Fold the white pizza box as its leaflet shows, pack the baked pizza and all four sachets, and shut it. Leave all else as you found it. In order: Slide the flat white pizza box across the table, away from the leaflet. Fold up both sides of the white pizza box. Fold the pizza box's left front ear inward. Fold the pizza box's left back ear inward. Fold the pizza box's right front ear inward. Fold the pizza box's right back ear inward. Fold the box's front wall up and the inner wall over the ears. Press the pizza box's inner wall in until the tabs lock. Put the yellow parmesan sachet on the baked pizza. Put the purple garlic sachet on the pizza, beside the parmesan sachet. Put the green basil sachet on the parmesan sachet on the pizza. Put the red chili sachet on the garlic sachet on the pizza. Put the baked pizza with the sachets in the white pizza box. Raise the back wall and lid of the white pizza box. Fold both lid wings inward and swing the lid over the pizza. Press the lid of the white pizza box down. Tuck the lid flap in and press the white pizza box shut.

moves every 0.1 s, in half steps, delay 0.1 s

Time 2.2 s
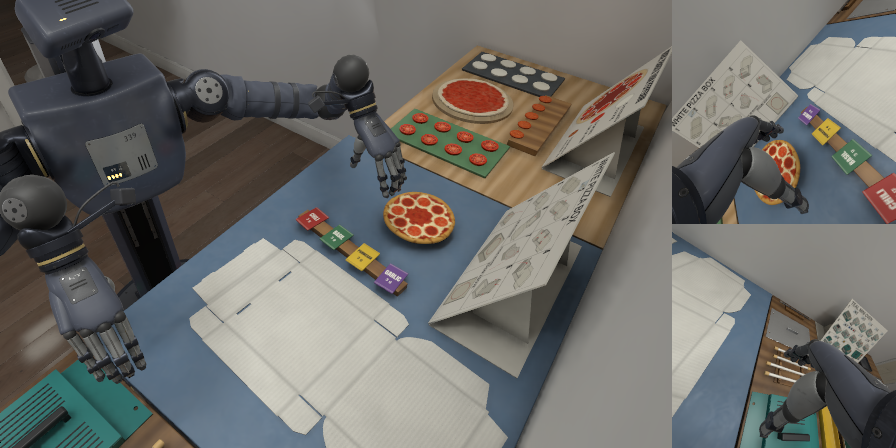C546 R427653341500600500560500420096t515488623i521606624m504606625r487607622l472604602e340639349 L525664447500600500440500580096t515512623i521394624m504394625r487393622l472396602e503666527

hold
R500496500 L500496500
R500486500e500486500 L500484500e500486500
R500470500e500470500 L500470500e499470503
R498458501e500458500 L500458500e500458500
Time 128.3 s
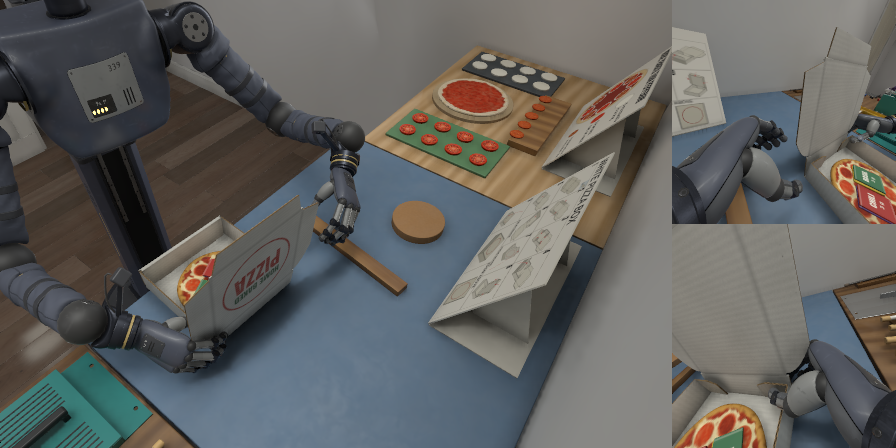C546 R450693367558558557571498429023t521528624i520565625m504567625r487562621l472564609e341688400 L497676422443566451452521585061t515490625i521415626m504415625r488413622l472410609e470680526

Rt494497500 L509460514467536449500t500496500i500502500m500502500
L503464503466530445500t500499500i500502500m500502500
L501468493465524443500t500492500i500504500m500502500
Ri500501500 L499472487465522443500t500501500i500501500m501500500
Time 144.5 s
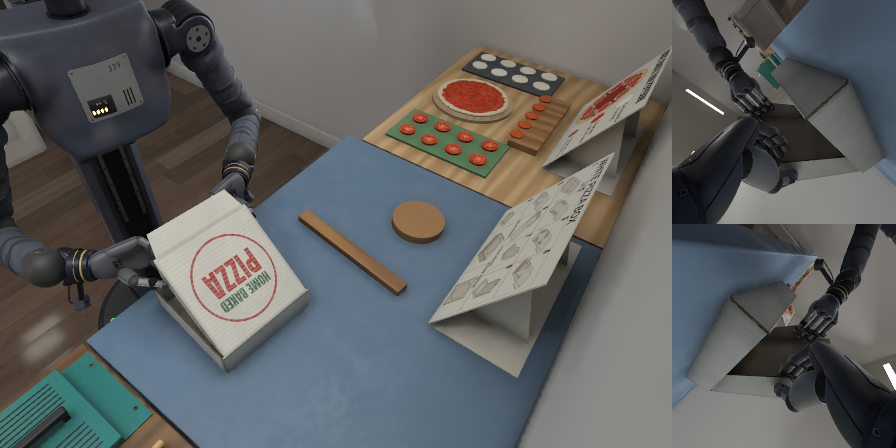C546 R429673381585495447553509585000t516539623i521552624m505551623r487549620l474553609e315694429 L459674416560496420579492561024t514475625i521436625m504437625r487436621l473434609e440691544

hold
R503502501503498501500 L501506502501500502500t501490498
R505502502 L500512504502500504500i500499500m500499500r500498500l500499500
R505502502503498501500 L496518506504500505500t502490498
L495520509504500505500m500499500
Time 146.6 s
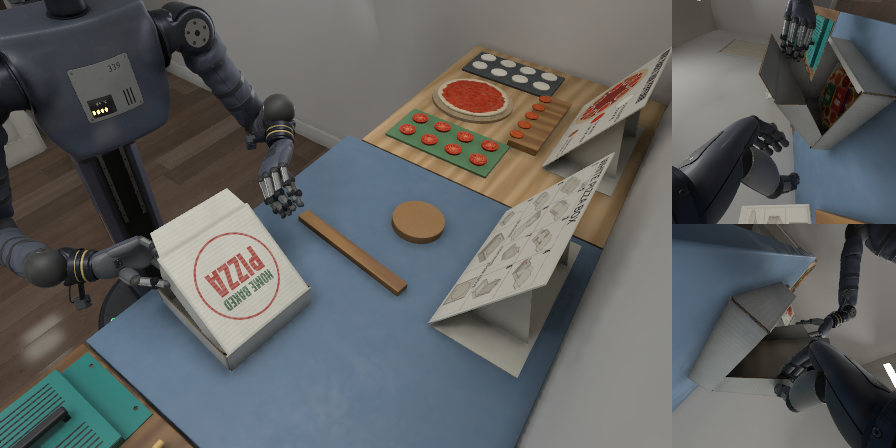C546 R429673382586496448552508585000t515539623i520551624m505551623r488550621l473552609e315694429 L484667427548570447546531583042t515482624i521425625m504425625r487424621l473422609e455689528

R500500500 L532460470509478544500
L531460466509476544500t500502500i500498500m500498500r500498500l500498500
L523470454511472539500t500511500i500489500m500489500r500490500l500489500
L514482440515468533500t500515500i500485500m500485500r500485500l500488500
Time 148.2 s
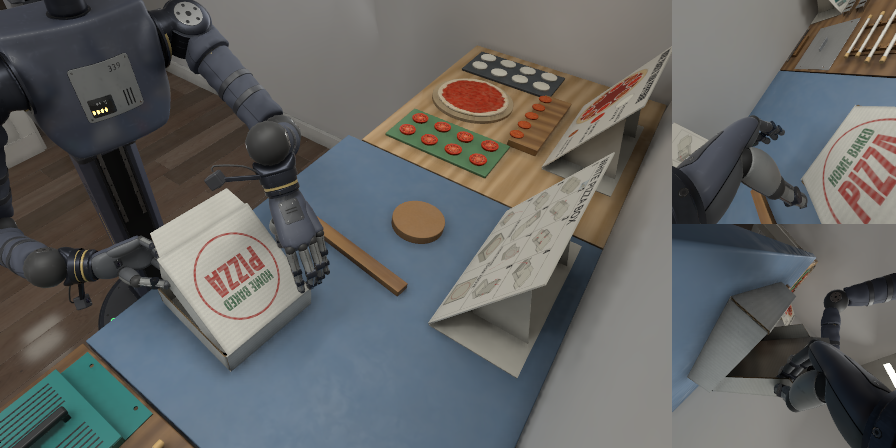C546 R429673382586496448552508585000t515539623i521551624m505551623r488550620l474552609e315694429 L486665385502600504454497589094t515507624i521399626m504399625r487399621l472399604e474657474

L486522474506490508500e494482478
L486522474505490506500
L483522473507492506500
L484522474507492506500
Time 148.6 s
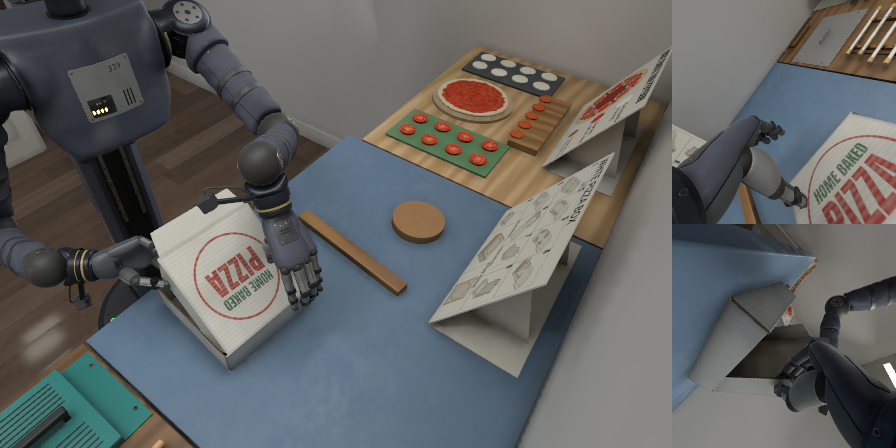C546 R429673382586496448552508585000t515539623i521551624m505551623r488550620l474552609e315694429 L483670380496600509448490585094t515507624i521399626m504399625r487399621l472399604e473653469

L490514483504494505500
hold
L500500500
hold
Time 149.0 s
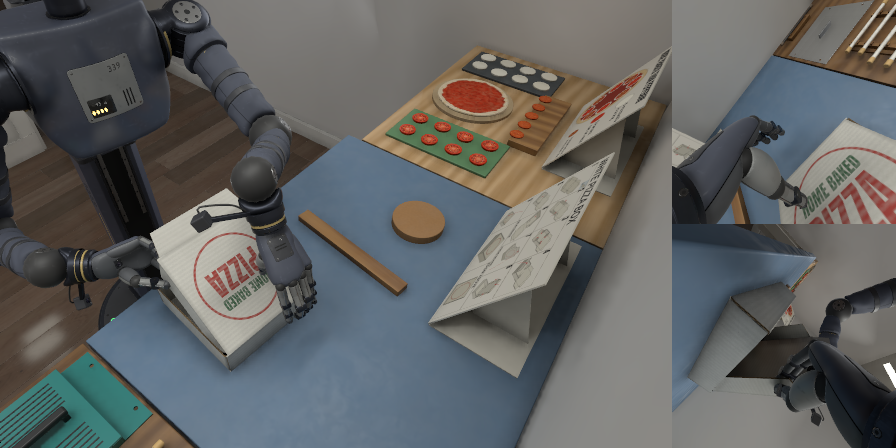C546 R429673382586496448552508585000t515538623i521551624m505551623r488550620l474552609e315694428 L480673376492599512445485582094t515507624i521399626m504399625r487399621l472399604e470651465

hold
L502512508503500503500
L506528517510500508500
L505534520512502508500
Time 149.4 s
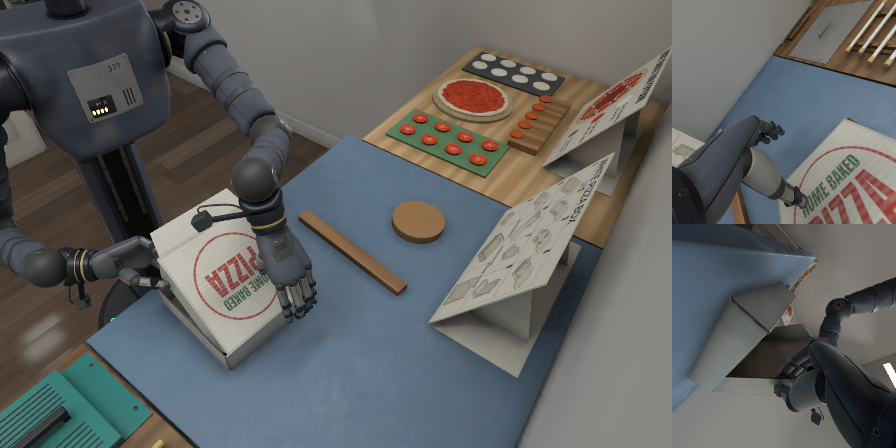C546 R429673382586496448552508585000t515539623i521551624m505551623r488550620l474552609e315694428 L480674377491599513445484582094t515507624i521399626m504399625r487399621l472399604e470652465

Rt507529486i499485493r501494497 L498532519509502505500
R501504502t503513496i500494498m500497499r500497499l499500500 L497520512
R500506504t500499500i500501500m500501500r500501500l500501500
R500508504503500501500t500499500i500502500m500502500r500502500l500503500
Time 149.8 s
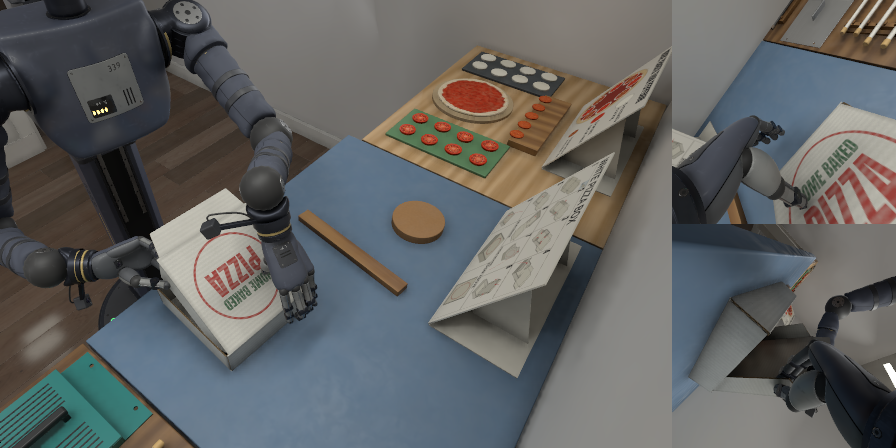C546 R429674382586496448552508585000t515538624i520551624m505551623r488550620l474552609e315694429 L480680380487597519446477581094t515508624i521399626m504399625r487399621l472399604e470654467

R502508504t500502499i500500499m500500499r501500500l500501500 L500502500
R501510506501500502500t501501499i500501500m500501500r500501500l500501500
R497514508502502504500t501498499i500504500m500504500r500504500l499504500
R486528513506502508500t501493500i500510501m500510502r500512500l498514500
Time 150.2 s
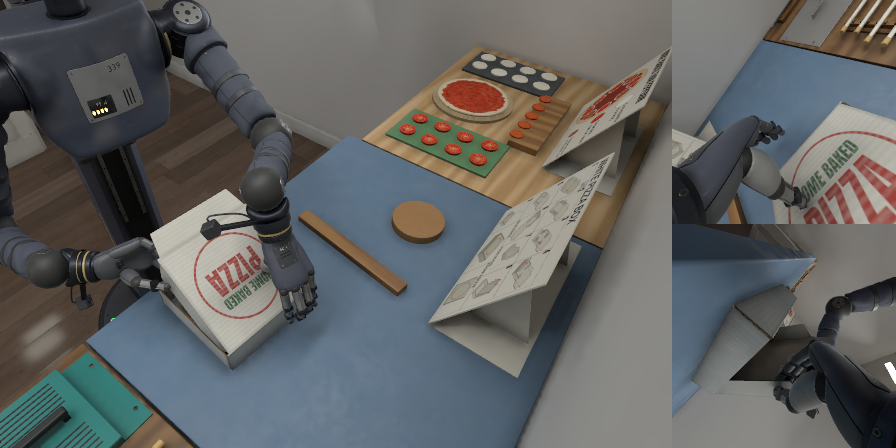C546 R429676383585498448552508585002t514535624i521552623m505552623r488551621l474554609e314694430 L480680381487597520446476581094t515508624i521399626m504399625r487399621l472399604e470654467

R473544517512502512500t500495501i500507502m500507502r500509501l499509500
R452536487513502514500t500494501i500510502m499509502r500511501l500510500
R435514446514500516500t500498501i500505501m499505501r499505501l500504500e459480468
R433498427519502518500t500491500i500512500m499512500r500511500l500511500 L500502500
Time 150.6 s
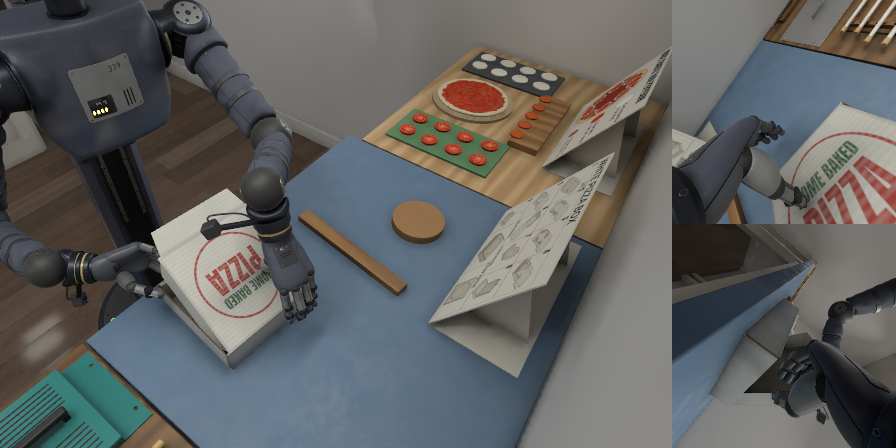C546 R423683383584508447553506585017t515529624i521562625m505561625r488563621l473565609e308693432 L480680381487597520446477581094t515507624i521399626m504399625r487399621l472399604e470654467

R440492428524504518500t500491500i500511500m500511500r500510500l499510500 L498504501
R468486455534508517500t500492500 L497508503
R502478486545514517500l500503500 L494512507
R521474501550516517500 L493516508
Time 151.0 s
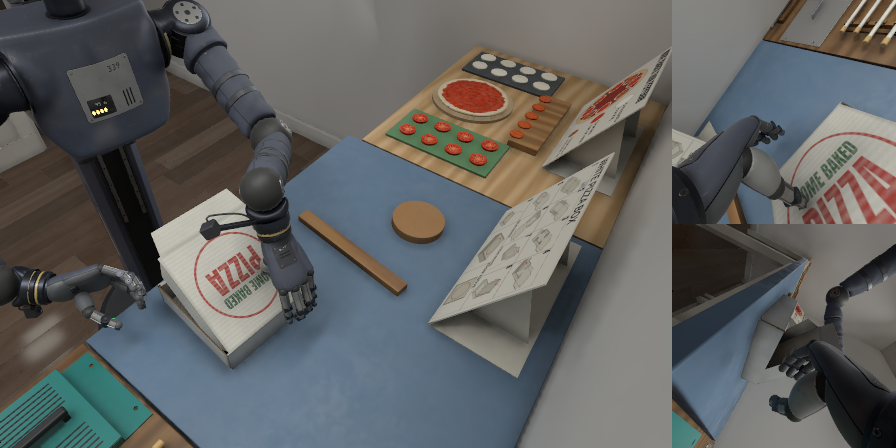C546 R411683370581529449555496584039t515520624i521574626m504574625r488575622l472577609e302688421 L480681381487597520446476581094t514508624i521399626m504399625r487399621l472399604e470654467

R524474504551516516500e531502462 L494516507t501500500
R523476502553516515500 L494516507500500500500t501500500
R524476504553516515500t500498500i500502500m500502500r500502500l500502500 L493516508
R524476509551516514500t500490500i500510500m500510500r500510500l500510500 L493514508
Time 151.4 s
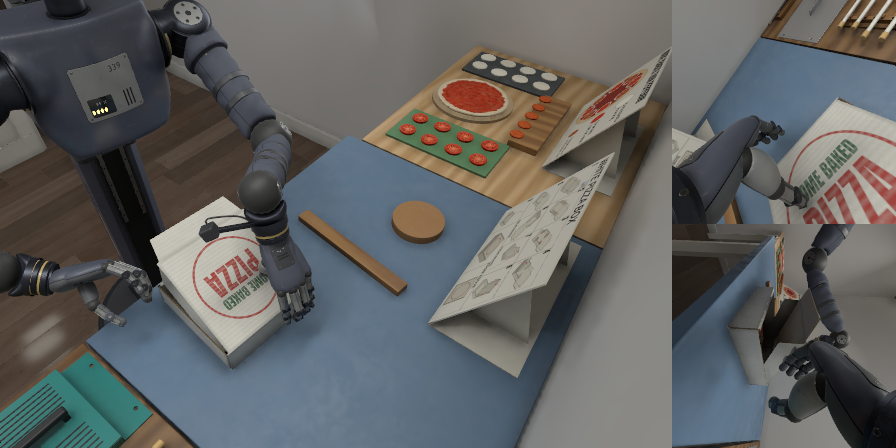C546 R415679370569557457566473570042t515518624i521575626m504575625r488575622l473578609e308687412 L479683382487597520446476581094t515507624i521399626m504399625r487399621l472399604e470657468

R526478514547516511500t500482500i500518500m500518500r500517500l500517498 L492514506t501501500
R531482523541516507500t500477500i500520500m500523500r500518500l499519495 L494512505
R535486532536516506500r500514500 L495512504
R537488536533516505500i500508499r500510500l500506497e552518511 L497512503
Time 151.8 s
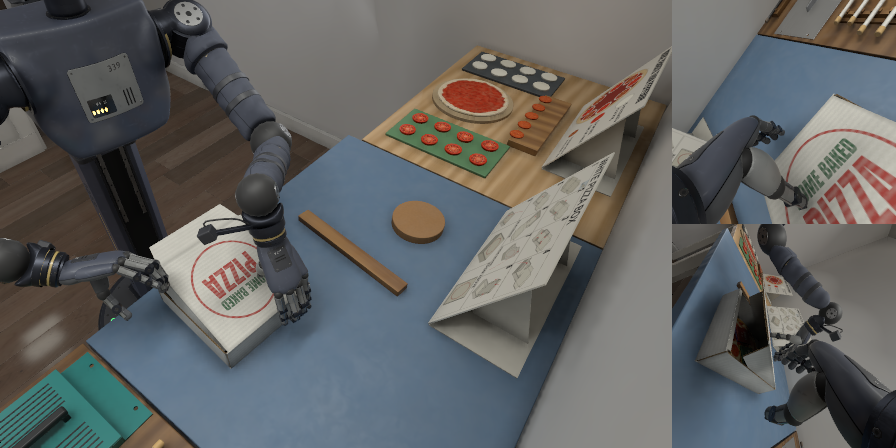C546 R421675374559576473576458549077t515501625i521593626m504593626r488592622l472595607e316688405 L477686383487597520447476581095t515508624i521399626m504399625r487399621l472399604e469659470

R537490538531516505500 L497512503
R537490538531516505500i500502500 L495512504
R537488536530516504500t500498499i500503500m500503500r500503500l500503498 L495512504
R531492534528514503500t500495499i500505499m500505500r500505500l499505497 L497510503
